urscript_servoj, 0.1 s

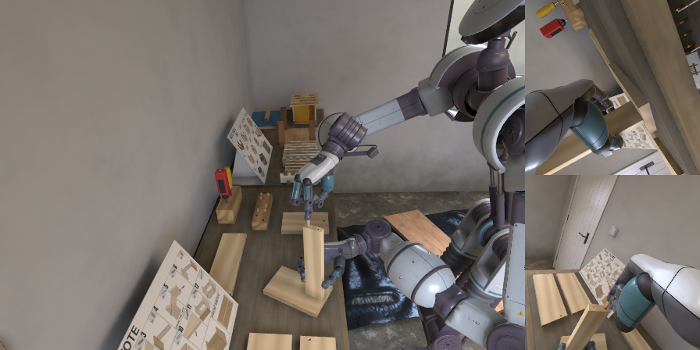R joints 72 16 -65 122 30 -77 52, 545 237 1157, 18 30 -94, 73 59 33, 0, tips 30 55 100, 26 61 154, 9 54 93. L joints 17 35 -51 122 -59 -84 -4, 532 243 918, 45 89 -9, -89 45 3, 48, tips 22 -23 153, 30 -91 154, 6 -91 155. Torso joints 545. Base. Camera 531 980 1704, 15 -86 -49, -99 -12 -9
servoj([1.2551, 0.2789, -1.1387, 2.1347, 0.5253, -1.3447, 0.9040]) # right
rq_move(255) # right
set_thumb([0.030, 0.055, 0.100]) # right
set_index([0.026, 0.061, 0.154]) # right
set_middle([0.009, 0.054, 0.093]) # right
servoj([0.2974, 0.6164, -0.8837, 2.1249, -1.0246, -1.4673, -0.0752]) # left
rq_move(152) # left
set_thumb([0.022, -0.023, 0.153]) # left
set_index([0.030, -0.091, 0.154]) # left
set_middle([0.006, -0.091, 0.155]) # left
set_torso([0.545])
set_base([0.000, 0.000, 0.0000])

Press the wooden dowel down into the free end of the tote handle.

servoj([1.2477, 0.2819, -1.1428, 2.1353, 0.5183, -1.3398, 0.9036]) # right
set_index([0.026, 0.060, 0.154]) # right
servoj([0.2973, 0.6163, -0.8831, 2.1246, -1.0240, -1.4666, -0.0739]) # left
rq_move(183) # left
set_thumb([0.026, -0.065, 0.140]) # left
set_index([0.030, -0.064, 0.146]) # left
set_middle([0.007, -0.078, 0.152]) # left
set_base([0.000, 0.000, 0.0001])
